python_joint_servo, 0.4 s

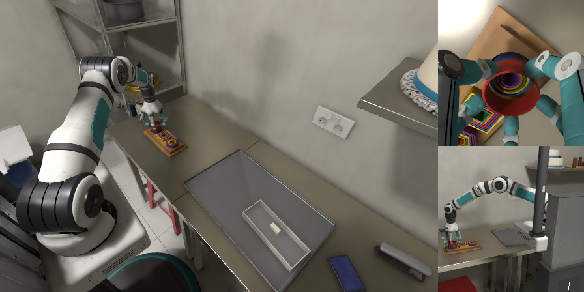R joints -51 65 59 0 56 66, 497 542 871, 0 0 -100, 96 -27 0, 57, tips 0 -36 146, 34 -11 146, 21 30 146, -21 30 146, -34 -11 146. Torso joints 737. Base. Camera 140 -377 1595, 49 54 -69, 76 -65 3
arm.servo_j([-0.890, 1.134, 1.030, 0.002, 0.976, 1.158])
arm.gripper.move(0.057)
arm.move_thumb(0.000, -0.036, 0.146)
arm.move_index(0.034, -0.011, 0.146)
arm.move_middle(0.021, 0.030, 0.146)
arm.move_ring(-0.021, 0.030, 0.146)
arm.move_little(-0.034, -0.011, 0.146)
torso.move(0.737)
base.move(0.000, 0.000, 0.000)

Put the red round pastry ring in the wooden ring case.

arm.servo_j([-0.892, 1.140, 1.029, 0.002, 0.970, 1.160])
arm.gripper.move(0.042)
arm.move_thumb(0.000, -0.032, 0.145)
arm.move_index(0.028, -0.009, 0.145)
arm.move_middle(0.018, 0.025, 0.145)
arm.move_ring(-0.018, 0.025, 0.144)
arm.move_little(-0.029, -0.010, 0.144)
